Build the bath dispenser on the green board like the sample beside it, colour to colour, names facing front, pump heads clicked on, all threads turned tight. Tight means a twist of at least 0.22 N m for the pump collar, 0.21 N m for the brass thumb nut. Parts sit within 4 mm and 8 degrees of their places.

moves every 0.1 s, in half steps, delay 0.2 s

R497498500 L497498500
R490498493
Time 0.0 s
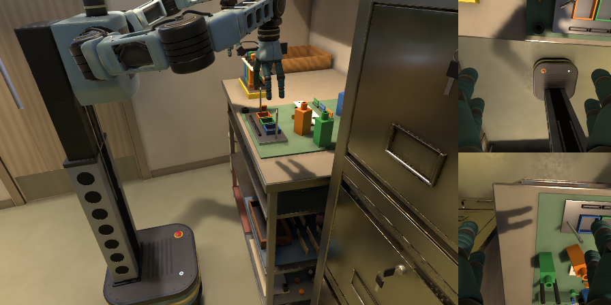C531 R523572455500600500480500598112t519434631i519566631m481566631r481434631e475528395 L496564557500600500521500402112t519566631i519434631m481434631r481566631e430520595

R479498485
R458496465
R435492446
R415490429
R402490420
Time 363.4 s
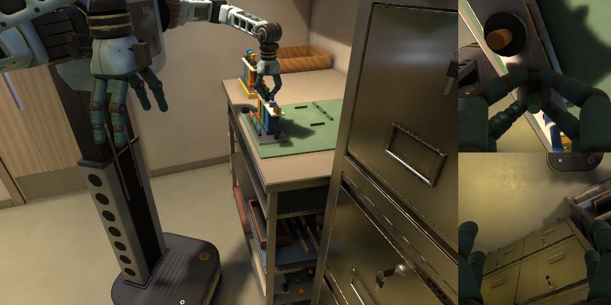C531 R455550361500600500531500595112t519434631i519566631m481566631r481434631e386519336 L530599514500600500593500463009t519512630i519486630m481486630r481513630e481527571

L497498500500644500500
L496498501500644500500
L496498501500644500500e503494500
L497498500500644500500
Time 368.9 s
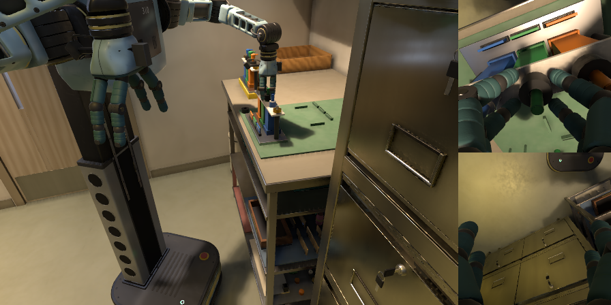C531 R454550361500600500531500595112t519434631i519566631m481566631r481434631e386519335 L530599514500600500519500598030t518523631i519476631m481477631r481524631e481527571

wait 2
L499500499
hold
L500502500
hold
L499500501
hold
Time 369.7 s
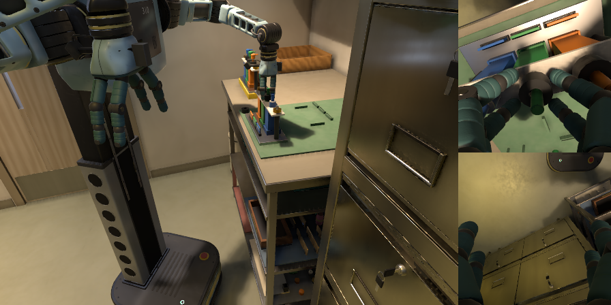C531 R454550361500600500531500595112t519434631i519566631m481566631r481434631e386519335 L530599514500600500518500598030t518523631i519476631m481477631r481524631e481527570

hold
Lt500491500i500506500m500510500r500490500
hold
Lt500496500m500504500r500495500
L497500500500508500500t500497500i500506500m500504500r500496500
L497500500500542500500t500497499i500505498m500504498r500496498
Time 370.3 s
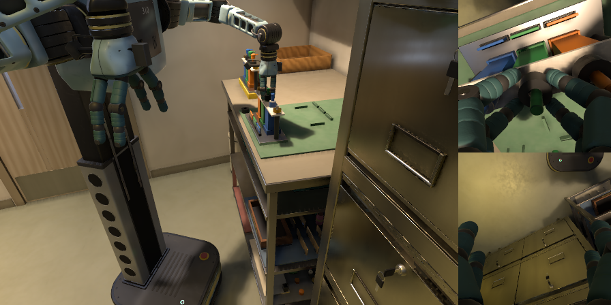C531 R454550361500600500531500595112t519434631i519566631m481566631r481434631e386519335 L530599514500600500518500598019t518516631i519481631m481484631r481517631e481527570

L497500500500582500500t500490496i500514494m500515494r500485494
L497500500500614500500t500485493i500522489m500523489r500476488
L497498500500626500500t500483492i500525487m500525487r500473486
L497498500500630500500t500485493i500523488m500524488r500475487
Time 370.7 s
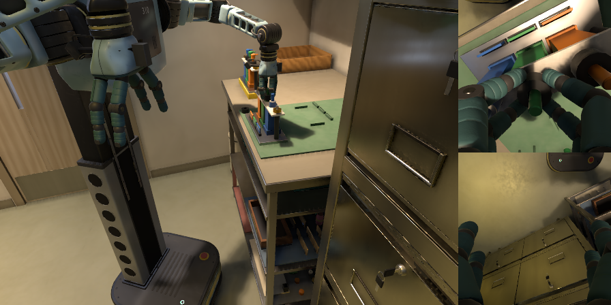C531 R455550361500600500531500595112t519434631i519566631m481566631r481434631e386519335 L530600514500600500544500590013t518514630i519485630m481486630r481514630e481527570

L497496500500632500500t500486494
L497496500500632500500i500523488
L497496500500632500500
L497496500500632500500
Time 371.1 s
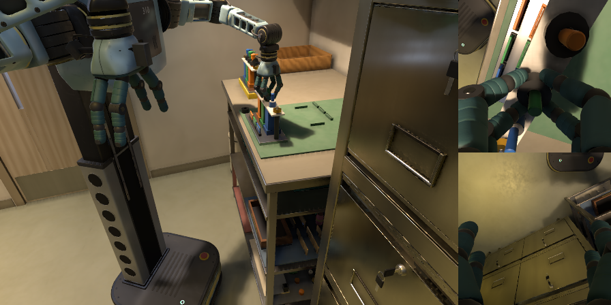C531 R455550361500600500531500595112t519434631i519566631m481566631r481434631e386519336 L530600514500600500589500546010t519512629i519486630m481488630r481513630e481527570

L499496501499632499500
L499496501499632499500
L499496501499632499500
L497496500501632499500
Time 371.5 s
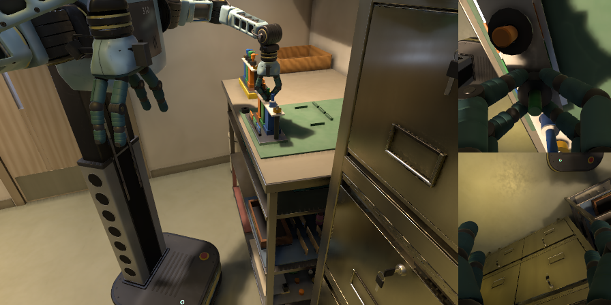C531 R455550361500600500531500595112t519434631i519566631m481566631r481434631e386519335 L530600514499600500596501472010t520512629i519486630m481489630r481513630e481527570

L499496499501628499500
L499496499500608500500
L499496499500586500500
L499496499500568500500e503492500
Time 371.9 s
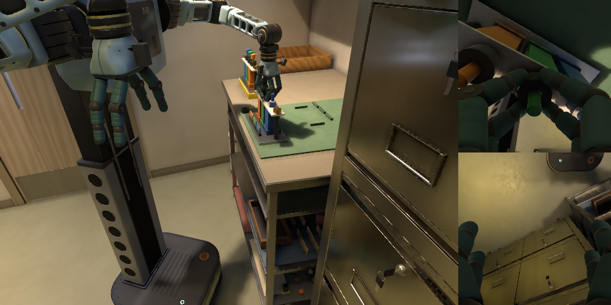C531 R455550361500600500531500595112t519434631i519566631m481566631r481434631e386519335 L530600514500600500552500414010t520512629i519486630m481489630r481512630e481528570

L499496499499560499500
L499496499499558499500
L497496500500558500500
L497496500500558500500
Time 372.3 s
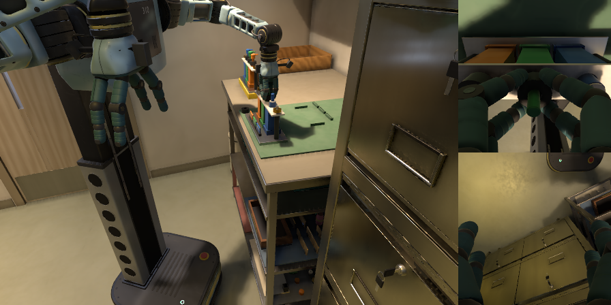C531 R455550361500600500531500595112t519434631i519566631m481566631r481434631e386519335 L530600514500600500509500400010t520512629i519486630m481489630r481512630e481527570

L499496499500558500500t498488494i501524488m501521489r501476487
L499494499500558500500i501524488m501520489r501476487
L499494499500556500500t498488495i501523489m501519490r501477488
L499494499500546500500t498489495i501523489m501519490r501477488
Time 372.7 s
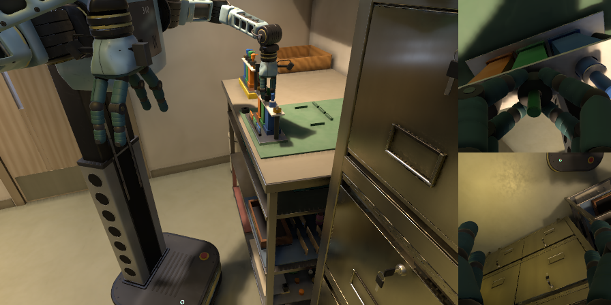C531 R455550361500600500531500595112t519434631i519566631m481566631r481434631e386519336 L530600515500600500476500403009t520511629i519486630m481490629r481512630e481527570

L497498500500500500500i501523489m501518490r501478488
Li502523488m502517490r502477488
Li502523489m502517491r502477488
Lt497489495i502521489m502518490r502478488
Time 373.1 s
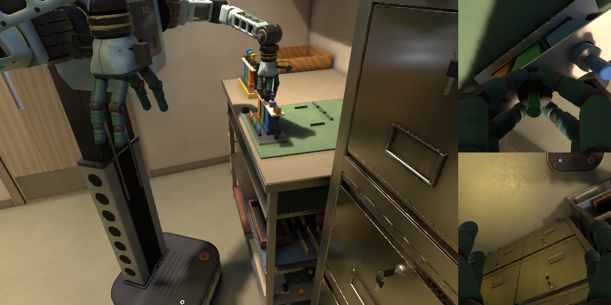C531 R455550361500600500531500595112t519434631i519566631m481566631r481434631e386519335 L530600515499600500454500411008t521510629i519486630m481491629r481512630e481527570

Li502521490m502518490r502479489
Lt497490495i502520490m502517491r502480489
L499498499500508500500t497490496i502519491m502517492r502481490
L499498499500520500500t497491496i502519491m502516492r502481490
L497498500500524500500i502518492m502515492r502482491
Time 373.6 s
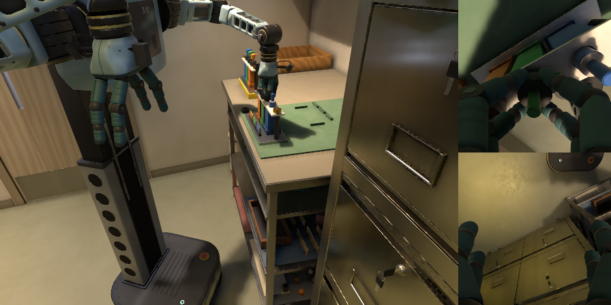C531 R455550361500600500531500595112t519434631i519566631m481566631r481434631e386519336 L530600515499600500461500408008t520511629i519486630m481490629r481511629e481527570

Li502518492m502515492r502482491
L497498500500510500500i503519491m503514493r503482491
Lt497492496i503519491m503514493r503482491
Lt497492497i503519492m503513494r503482492
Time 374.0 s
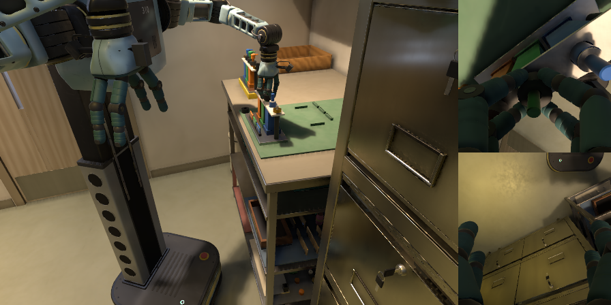C531 R454550361500600500531500595112t519434631i519566631m481566631r481434631e386519335 L530600515500600500453500412008t520511629i519486630m481490629r481512630e481527570

Li503518492m503513494r503482492
Lt499495498i502513495m502509496r502487495
Lt499499500i501504499m501503499r501496499
Lt500501500i500499500m500499500r500501500
Lt499504500i500497500m500496500r500503500
L499496499t499506500i500495500m500493500r500505500
L499486499t499512501i500491500m500487501r500510500
L497470500t498514501i500490500m500484501r500510500
L496446507500494500500t498511501i500490500m500485501r500507500
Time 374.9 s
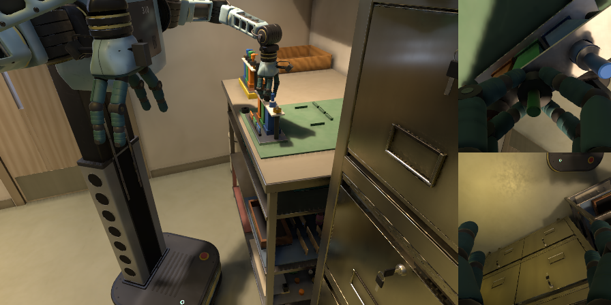C531 R454550361500600500531500595112t519434631i519566631m481566631r481434631e386519336 L530600515499600500452500412014t521513629i519483630m481489629r481515630e481527570

L492430514500482500500t498504501i500498501m500493501
L484426531500458500500t499499501i500502501m500500501r500501501
L475436549500434500500
L466456567500410500500m500503500
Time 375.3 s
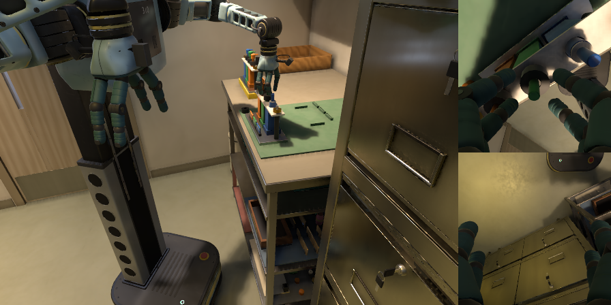C531 R455550361500600500531500595112t519434631i519566631m481566631r481434631e386519335 L530593515500600500454500411037t519526630i519473631m481473630r481524630e480525571

L462478577500394500500i500501500
L458502584500386500500
L456518586500382500500
L456528586501382501500e423478523
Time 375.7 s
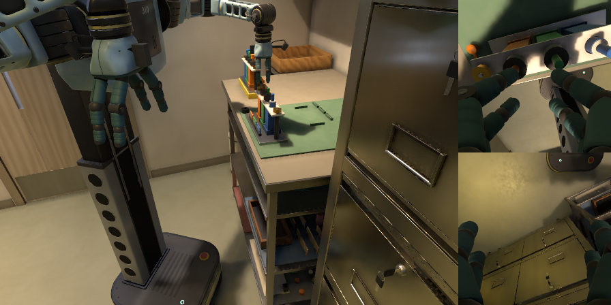C531 R454550361500600500531500595112t519434631i519566631m481566631r481434631e386519336 L525585524500600500497500400032t518524631i519476631m481475631r481524631e470521577

L456534586501382501500e430484515
L459536586501382501500e428486514
L458538584500382500500
L458544581500384500500
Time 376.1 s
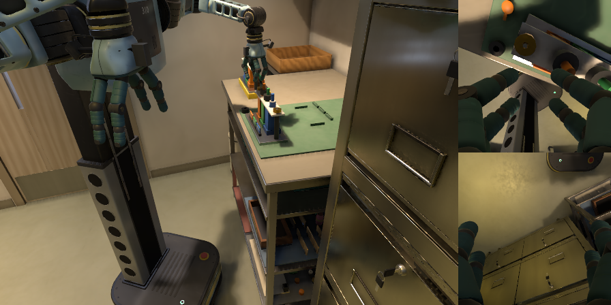C531 R454550361500600500531500595112t519434631i519566631m481566631r481434631e386519335 L518588539500600500560500420032t518524631i519476631m481476631r481524631e457517581

L462554574501386499500
L470578560501394499500
L478604543501402501500
L486624523500416500500
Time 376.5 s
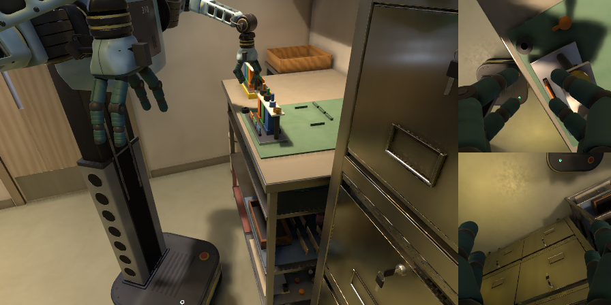C531 R454550361500600500531500595112t519434631i519566631m481566631r481434631e386518335 L512596552500600499597500475032t518524631i519476631m481476631r481524631e447514582

L493626510500432500500
L497602503501452499500
L497570500501470499500
L499536499
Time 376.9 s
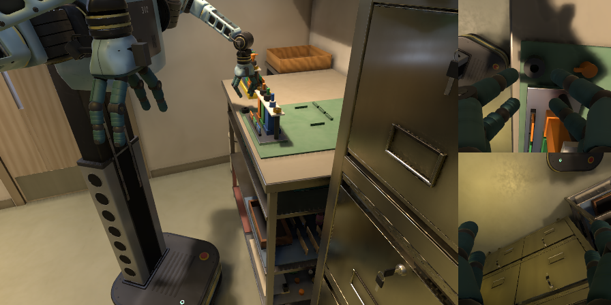C531 R454550361500600500531500595112t519434631i519566631m481566631r481434631e386518335 L509614558500600500597500526032t518524631i519476631m481476631r481524631e451516582

hold
hold
hold
hold
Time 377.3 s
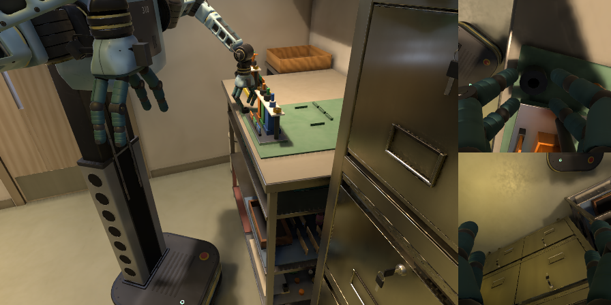C531 R455550361500600500531500595112t519434631i519566631m481566631r481434631e386518335 L509624558500600500592500538032t518524631i519476631m481476631r481524631e457518581

L499514499500500500500
L499528499500498500500
L499540499
L497540500500498500500
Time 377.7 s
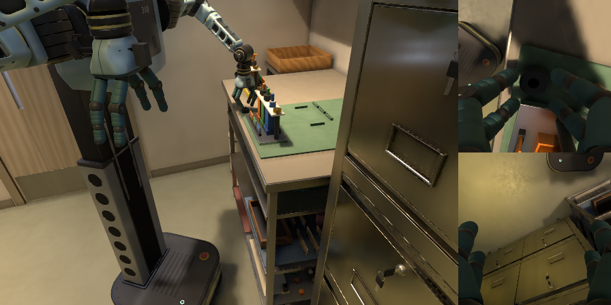C531 R454550361500600500531500595112t519434631i519566631m481566631r481434631e386518335 L509625557500600500592500538032t518524631i519476631m481476631r481524631e457518581

L499528499500498500500
hold
hold
hold
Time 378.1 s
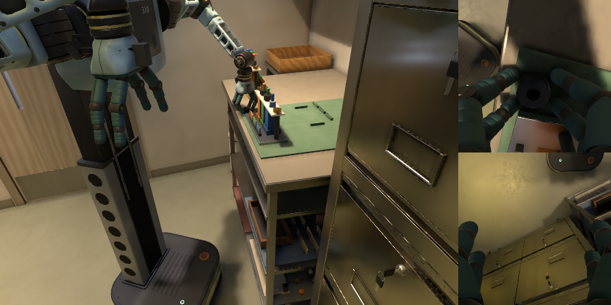C531 R455550361500600500531500595112t519434631i519566631m481566631r481434631e386518335 L509631557500600500592500539032t518524631i519476631m481476631r481524631e461521580

hold
Lt500490500i500506500m500511500r500489500
hold
Lt500495500i500506500m500507500r500494500
Lt500496500i500506500m500505500r500496500
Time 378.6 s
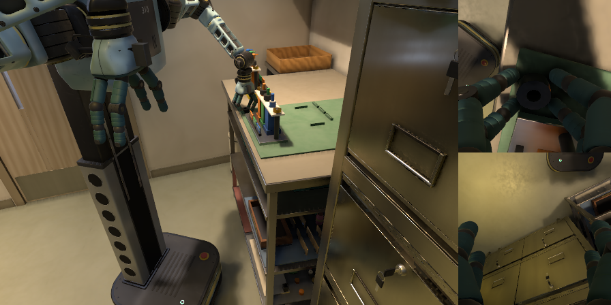C531 R455550361500600500531500595112t519434631i519566631m481566631r481434631e386518335 L509631557500600500592500540022t518517631i519479631m481482631r481518632e461521580

Lt500499499i500502499m500501499r500498499
Lt500493498i500509497m500509497r500489496
Lt500489496i500515494m500516494r500483493
Lt500488495i500517493m500519492r500481492
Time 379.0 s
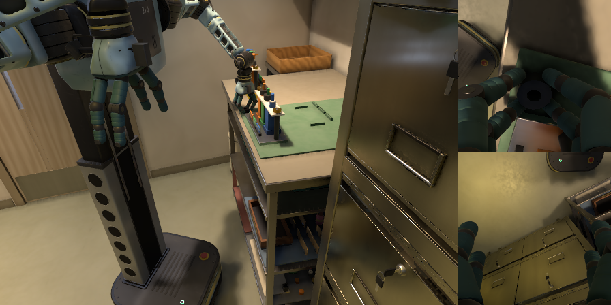C531 R455550361500600500531500595112t519434631i519566631m481566631r481434631e386518335 L509631557500600500592500540016t519515631i519483631m481484631r481516632e461521580

L497496500t500490496r500483493
L497490500t500492496i500514494m500515493r500485493
L497472500500498500500t500493497i500513495m500514494r500487494
L497444500500494500500i500512495r500487495e462486511
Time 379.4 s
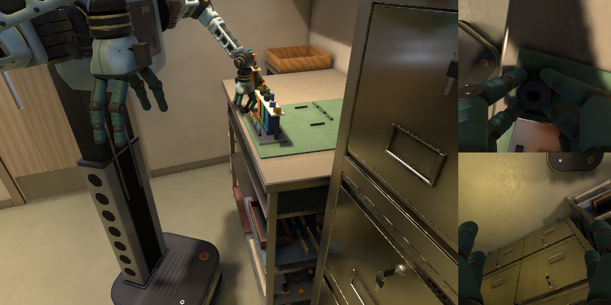C531 R455550361500600500531500595112t519434631i519566631m481566631r481434631e386518335 L509631557500600500592500540011t519512630i519485630m481486631r481513631e461521580

L499410499499488499500
L500380497499480499500t499492497i500514494m500516493r500485493
L504364484500470500500t499490496i500517493m500518492r500482492
L512364464500458500500t499489495i500519491m500520490r500480490
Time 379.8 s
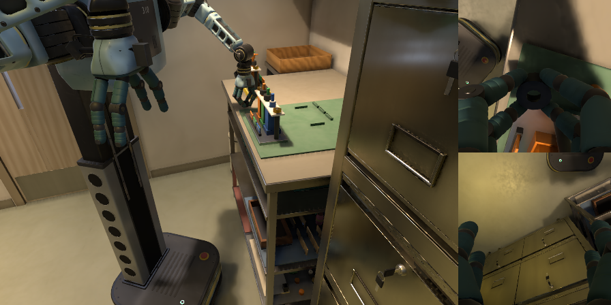C531 R455550361500600500531500595112t519434631i519566631m481566631r481434631e386519335 L509621557500600500590500543012t519513630i519485630m481486630r481513631e456519581

L524378435500448500500t500488495i500520491m500521490r500479490
L537396407499436501500
L546412383499428501500m500521490
L552420369499422501500t499488495
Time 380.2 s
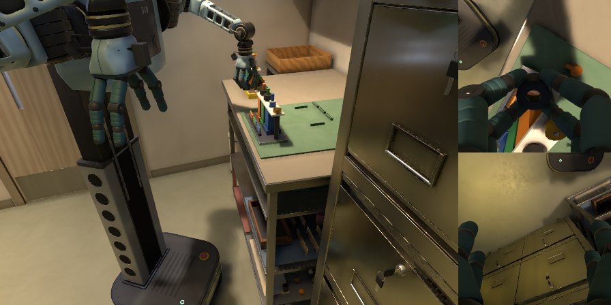C531 R454550361500600500531500595112t519434631i519566631m481566631r481434631e386519335 L512600551501600500577499563011t519512630i519485630m481486630r481513630e448515582

L554426360499420501500
L556430359500420500500
L554446360500420500500
L551466361499422499500e628528434
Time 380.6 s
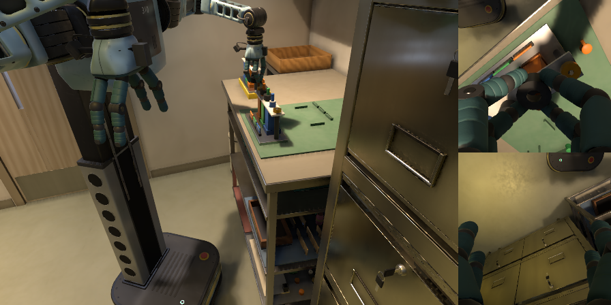C531 R455550361500600500531500595112t519434631i519566631m481566631r481434631e386519335 L521587530500600500543500590011t519512630i519485630m481487630r481513630e461519580

L546494372499428499500e613522429
L541520392499440499500
L528534422499456499500
L516536454499474499500
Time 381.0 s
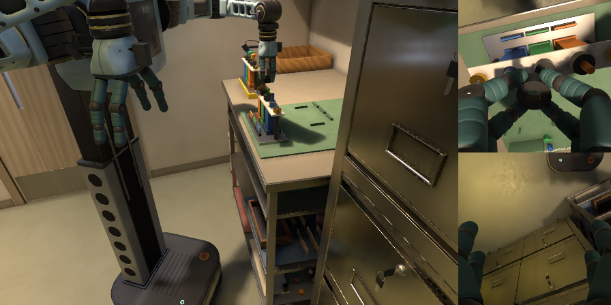C531 R455550361500600500531500595112t519434631i519566631m481566631r481434631e386519335 L530582508500600501502499600011t519512630i519485630m481487630r481513630e482524570

L505528480
L500516494499496499500
Lt499493498i501512495m501514494r501486494
Lm501514494r501486494
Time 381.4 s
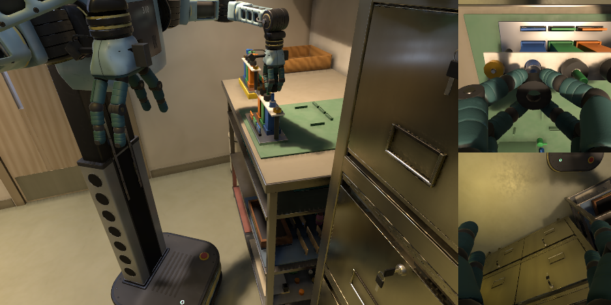C531 R455550361500600500531500595112t519434631i519566631m481566631r481434631e386518336 L533587499499600501486499599011t519512630i519485630m481487630r481513630e490526563

Li501513495m501514494r501486494
Li501512495m501514494r501486494
Li501511496m501513495r501487495
L499502501t499493497i501511496m501512495r501487495
L497506503i501510496m501512495r501488495
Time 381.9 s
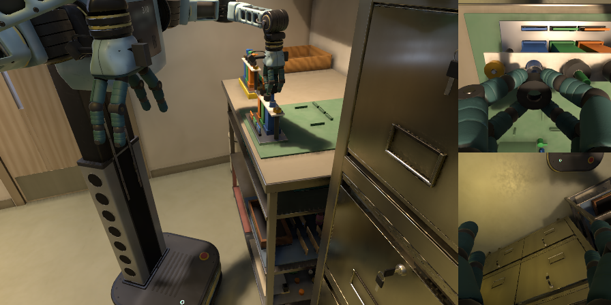C531 R455550361500600500531500595112t519434631i519566631m481566631r481434631e386518336 L533588499500600500486500599012t519513630i519485630m481486630r481513631e490527563

L499510501i501510496m501512495r501488495
L497512500t500494498i501510496m501512495r501488495
L497512500t500493498i501511496m501513495r501487495
L497512500
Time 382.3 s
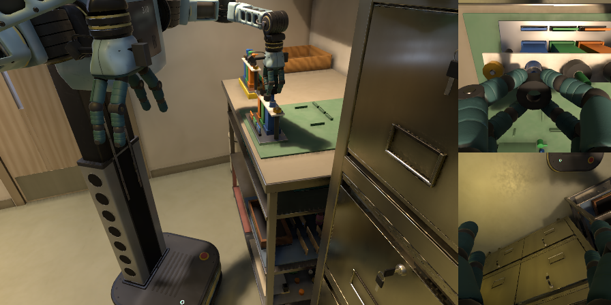C531 R454550361500600500531500595112t519434631i519566631m481566631r481434631e386518336 L533589499500600500486500599012t519513630i519485630m481486630r481513631e490527563

L499512501
L499512501
L499514501t499494497i501510496m501512495r501488495
L499512501i501509496m501511495r501489495
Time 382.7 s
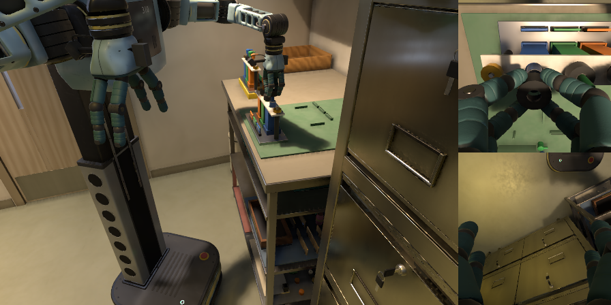C531 R454550361500600500531500595112t519434631i519566631m481566631r481434631e386518336 L533591499500600500486500599012t519513631i519485630m481486630r481513631e491527563

L499512501t499495498i501509497m501511496r501489496
L499508501t499494498i501510496m501512495r501488495
L497508500t500492497i501513495m501515493r501485493
L497506500t500491497i501513495m501516493r501485493
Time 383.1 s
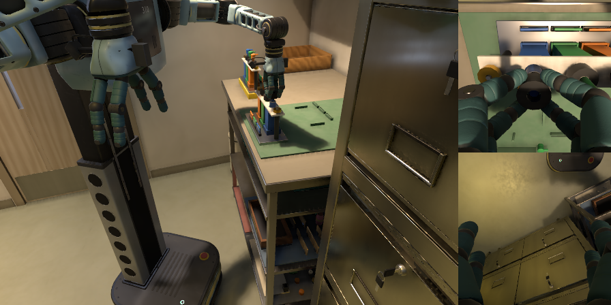C531 R454550361500600500531500595112t519434631i519566631m481566631r481434631e386518336 L533593499500600500486500599012t519513630i519485630m481486630r481513631e491528562

L497508500i501513495m501516493r501485493
L499508501i501513495m501515494r501485494
L499510501
L499510501t499493497i501513495m501515494r501486494
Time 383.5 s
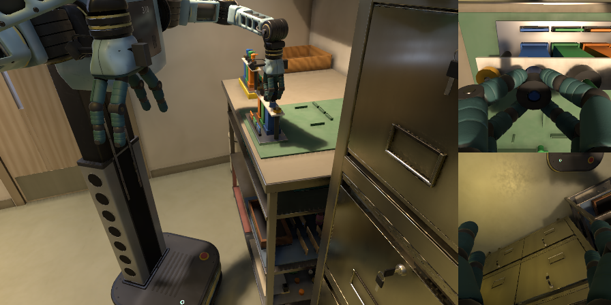C531 R454550361500600500531500595112t519434631i519566631m481566631r481434631e386518336 L533595499500600500486500599011t519513630i519485630m481486630r481513630e491528562

Li501512495m501514494r501486494
Li501512495m501514494r501487494
Li501511495m501514494r501487494
Li501512495m501514494r501486494
